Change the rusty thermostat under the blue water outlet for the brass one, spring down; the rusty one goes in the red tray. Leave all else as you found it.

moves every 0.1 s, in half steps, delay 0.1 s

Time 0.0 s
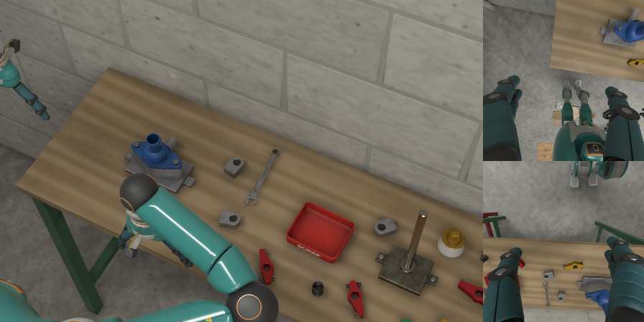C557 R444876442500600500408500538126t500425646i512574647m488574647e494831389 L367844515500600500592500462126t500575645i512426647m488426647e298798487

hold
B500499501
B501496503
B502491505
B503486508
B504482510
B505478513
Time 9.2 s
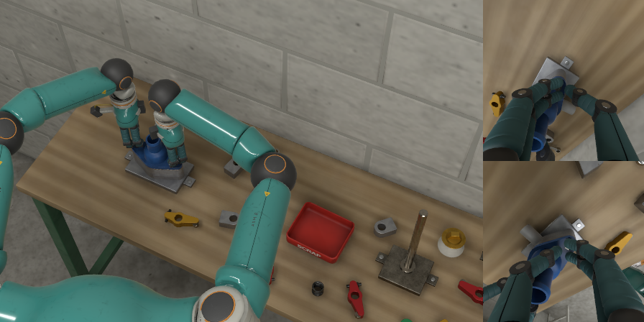C557 R448897517497600501525502403003t500489645i512510648m488510646e506844466 L424898530503600498513502599003t500510646i512490647m488491647e370822480

R509496501497616503500e509496496 L507494497504616498500
R510498498496618502500i500498498e507494497 L508498494503618497500m500499500
R507502497496618502500i500497498e507500497 L506502493503618497500m500503498
R507514495497614503500i500497498e508508499 L504512494504614498500m500504498
R505518496497584503500 L504518494504584498500m500503498
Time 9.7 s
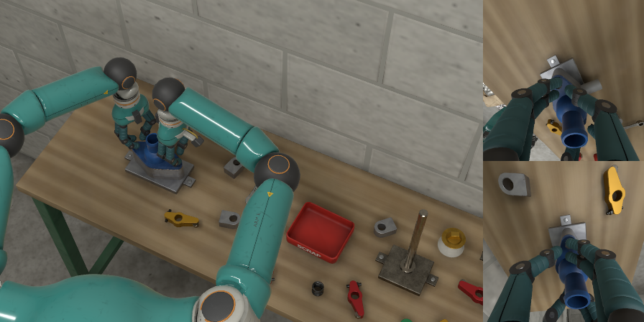C557 R451897517497600502426499432004t500489645i512511647m488510646e508844465 L426897529503600498594498535005t500510646i512490647m488488648e369826481

R500516500498500501500 L502520499500500500500m500502499
R498518505501424497500 L498520505496424502500
R496516506503390497500 L499518507496390502500
R496516506505382496500 L499518507496382502500e506494498
R494514507505380496500i500503503 L497516508496380502500e509486496
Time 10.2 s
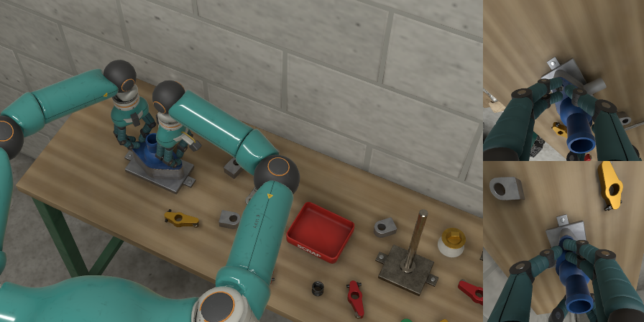C557 R449898516497600502454500411002t500489645i512507644m488510646e507845466 L425898529503600499576499565002t500510646i512490647m488492645e370825481

R493514505505380496500i500504503 L493516505496380502500m500498503e506486498
R494510502504384498500i500505504 L493512505496382502500m500497504e501488497
R496504502502414499500 L495506504496412502500e499494498
R502496506500496500500i500506504 L500496504501496502500m500496504
R507492506498572501500 L505488502504572498500m500497502
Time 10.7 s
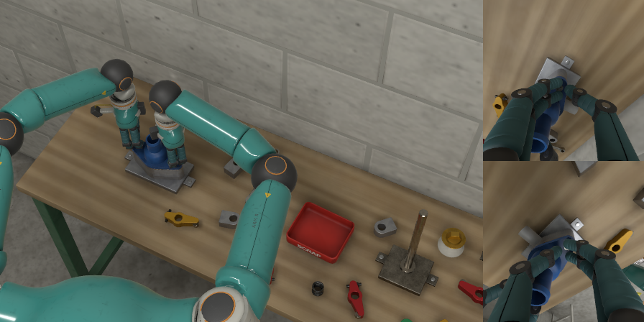C557 R448897516497600502539503408003t500489645i512509646m488510646e506844466 L424898530503600498498502600003t500510646i512490647m488491647e370822480

R510492502497608503500e504492500 L508490499504608498500
R509496501497616503500i500501500e509492496 L507494497504616498500m500499500
R508500499496618502500i500498498e506498498 L507500495504618498500m500500499
R507504497494618502500i500497498e506504498 L507504495504616498500m500501498
R507512495495614504500e508508499 L506512493503614497500
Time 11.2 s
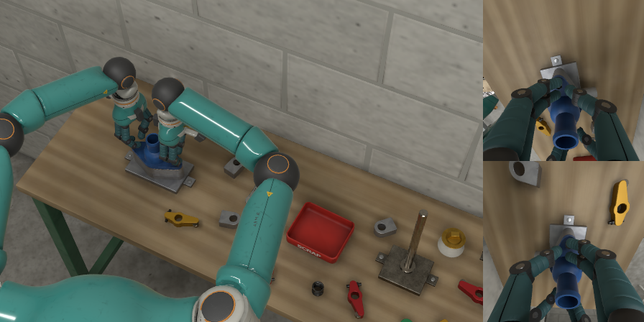C557 R450896517497600502442500418004t500489645i512511647m488510646e507844466 L426896529503600499584498554004t500510646i512490647m488489648e369825481

R505518496497582503500 L504518494501584497500m500501499
R500518500500500500500 L500518500500500500500
R498516505503426497500 L500518504496424502500
R496516506503392497500i500502502 L499518507496392502500m500498502e510492498
R497516508503382497500 L497516508496382502500
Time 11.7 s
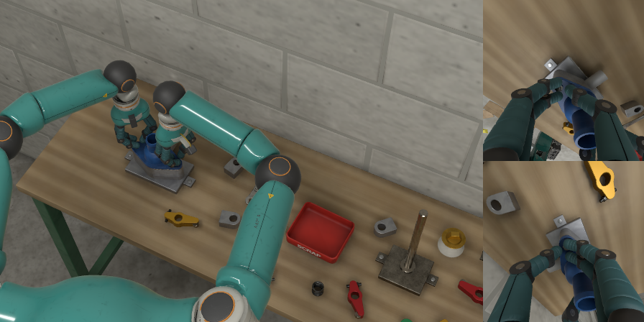C557 R450898516497600502435500424002t500489645i512508645m488510646e507845466 L425898529503600498588498547002t500510646i512490647m488493645e370825481

R494514507505380496500i500503503 L496516506496380502500m500497503
R493514505505380496500e494500502 L493516505494380502500
R494510502503382497500i500504504e496496502 L493512505495382504500m500496504
R496504502504414498500 L495506504497414503500
R502496504500498500500i500505504 L502498504500498500500m500495504
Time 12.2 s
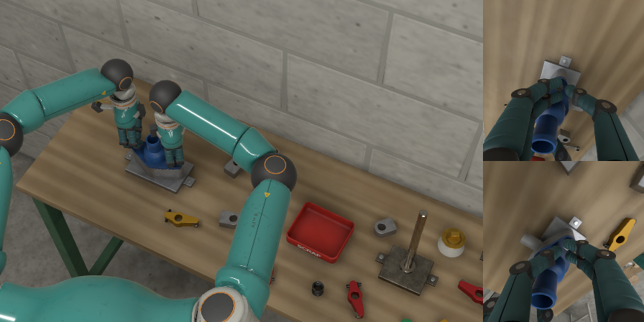C557 R448898516497600502535503406003t500489645i512508646m488510646e506844466 L424898529503600498503502600003t500510646i512490647m488492646e370822480

R505488502496574502500 L504490498502574499500
R500478489497608503500 L503478481504606498500
R493474479499600503500i500500499e509484496 L499472472504598498500m500500499
R495484483498558501500i500498498 L498482479504558498500m500502498
hold
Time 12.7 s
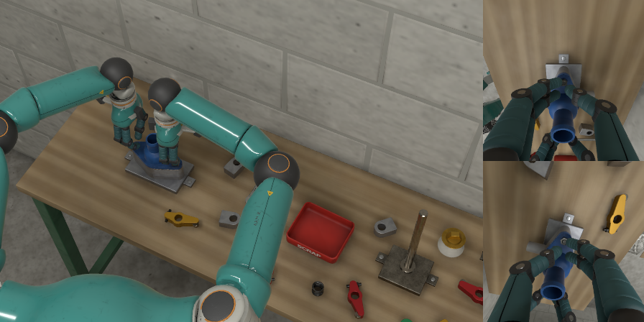C557 R448893514497600503476502403004t500489645i512512649m488510646e507842466 L424894526503600498558500581004t500510646i512490647m488488649e367821480

hold
L501502502498500501500
hold
hold
R509516511498548501500 L507514512502546499500
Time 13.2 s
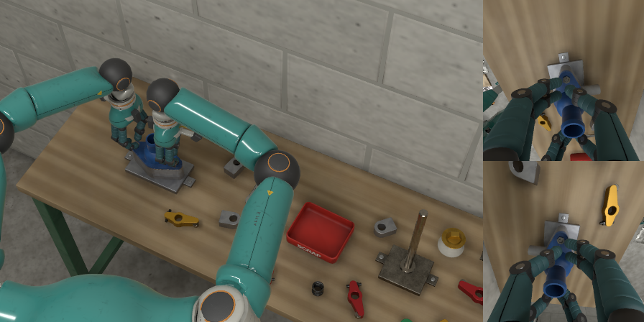C557 R448893514497600502469501405003t500489645i512510647m488510646e507842466 L424893526503600498565500576003t500510646i512490647m488490647e366820479

R520528522496596502500 L514526522503594497500
R519532514495612504500e506514499 L513532514503612497500e516532506
R510524502497598503500 L507524501504598498500
R502518499500520500500 L501516497500520500500
R497518503501436497500 L497520503498436501500
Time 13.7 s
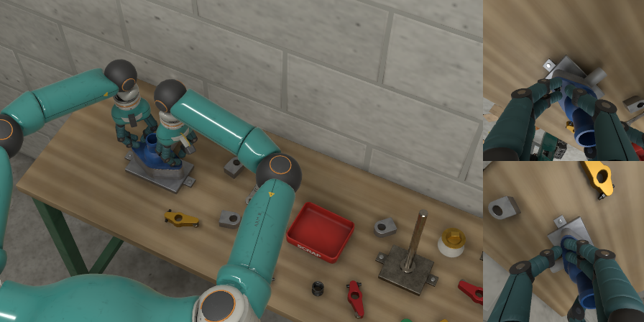C557 R451898516497600502412498452002t500489645i512508645m488510646e508844465 L426898528503600499599497512002t500510646i512490647m488492645e369826481

R496518506503394497500 L497518508496396502500
R496516506503384497500 L497516508496384502500m500496503
R496516506505380496500i500505503e494500502 L494516507494380502500
R493516505505380496500i500506504e496498502 L493516505494380502500m500495504
R494512502503384497500e496500502 L493512505497384503500e505484496
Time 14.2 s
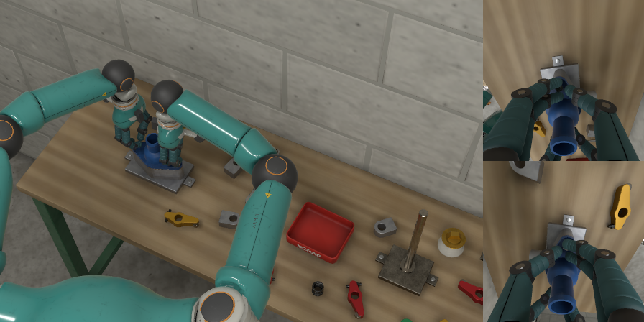C557 R449898517497600502492502400002t500489645i512507644m488510646e506844466 L425898529504600498545500589002t500510646i512490647m488493644e369824480

R496508502504402498500i500506504 L493508503497402503500m500494505
R500500504500478500500i500507505 L499500503499478503500m500494505
R507494506498560501500 L503494503502560499500m500494504
R510494504496604502500 L507494501504604498500
R509496501497616503500e509494496 L507494497504616498500m500499500
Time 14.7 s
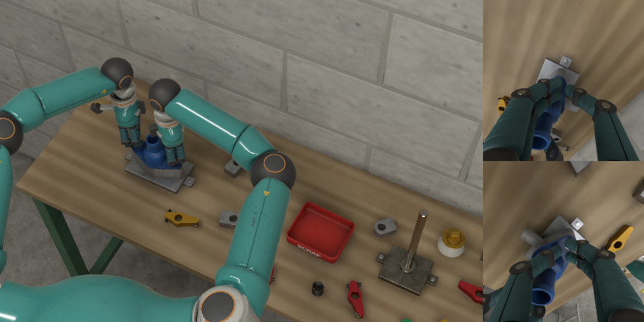C557 R449897517497600502509502400004t500489645i512511648m488510646e506844466 L425897530504600498529501596004t500510646i512490647m488488649e370823480

R507498497497618503500e509494496 L507498495504618498500m500500499
R507502497497616503500i500499499e511500495 L506502493504616498500m500503498
R507512497494614502500i500497498e509508496 L506512493504614498500
R505518496496596502500i500496497e507510497 L504518494504596498500
R502520499498518501500e502510499 L502518499500518500500
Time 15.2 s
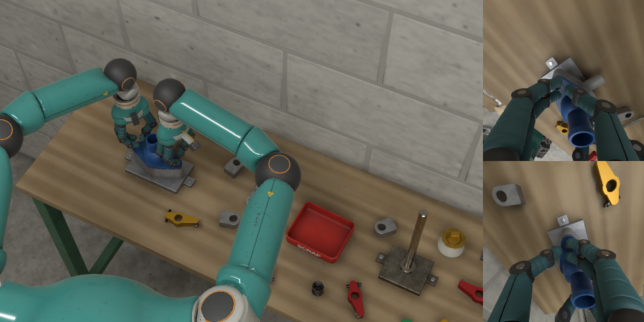C557 R451897516497600502417498444004t500489645i512510647m488510646e508844465 L426897528503600499598497521003t500510646i512490647m488491647e368826481

R500520504502436499500e498508501 L500520504496436502500
R499518507503394497500e494506502 L497520508496394502500
R497516508505382496500i500501502e491506504 L497518508496384502500
R494516507505380496500i500502503e493506503 L496518506496380502500m500497503
R493514505505380496500i500503504e493504503 L494516507496380502500m500496503
